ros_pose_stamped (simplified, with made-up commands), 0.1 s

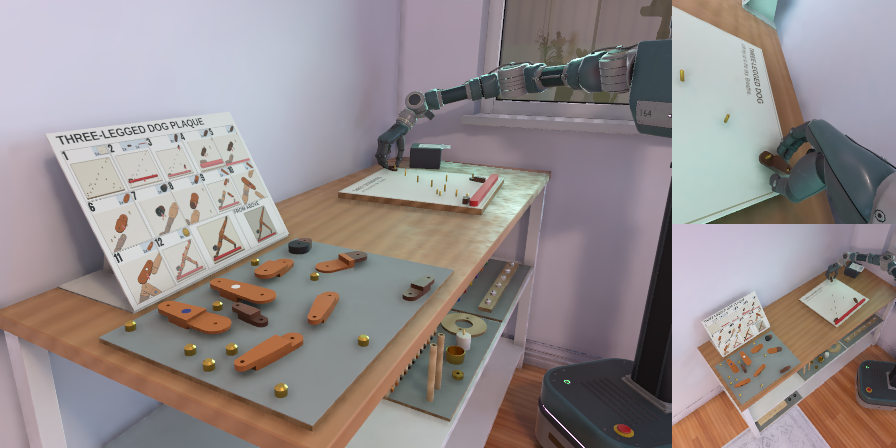R 532 -613 39, 1 1 -100, 97 22 1, 30, tips 15 24 124, 23 69 125, 7 68 125, -10 41 63, -21 39 59. Base. Camera 1138 982 368, -24 -92 -31, -97 25 0
pose: {position: {x: 0.5318, y: -0.6134, z: 0.0395}, orientation: {x: 0.623, y: 0.783, z: 0.005, w: 0.001}}
gripper: {position: 0.0299}
thumb: {thumb_x: 0.0154, thumb_y: 0.0236, thumb_z: 0.1243}
index: {index_x: 0.0232, index_y: 0.0688, index_z: 0.1250}
middle: {middle_x: 0.0066, middle_y: 0.0684, middle_z: 0.1253}
ring: {ring_x: -0.0101, ring_y: 0.0409, ring_z: 0.0628}
little: {little_x: -0.0213, little_y: 0.0390, little_z: 0.0586}
base: {forward: 0.0000, left: 0.0000, turn_left: 0.000}

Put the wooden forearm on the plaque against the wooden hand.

pose: {position: {x: 0.5336, y: -0.6034, z: 0.0694}, orientation: {x: 0.618, y: 0.786, z: 0.005, w: 0.001}}
gripper: {position: 0.0291}
thumb: {thumb_x: 0.0152, thumb_y: 0.0240, thumb_z: 0.1244}
middle: {middle_x: 0.0066, middle_y: 0.0684, middle_z: 0.1252}
ring: {ring_x: -0.0101, ring_y: 0.0409, ring_z: 0.0641}
little: {little_x: -0.0209, little_y: 0.0393, little_z: 0.0594}
base: {forward: 0.0000, left: -0.0001, turn_left: 0.000}
